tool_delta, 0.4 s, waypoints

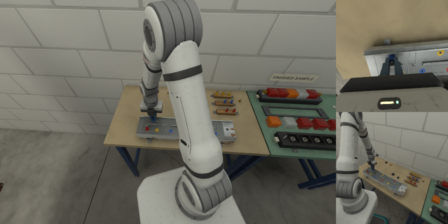R -83 656 480, 0 100 0, 100 0 -8, 12. Base. Head -15 52. Camera 747, 0 78 62, 100 0 0

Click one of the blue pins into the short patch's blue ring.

R500500513500500500488 B500500500 E500500
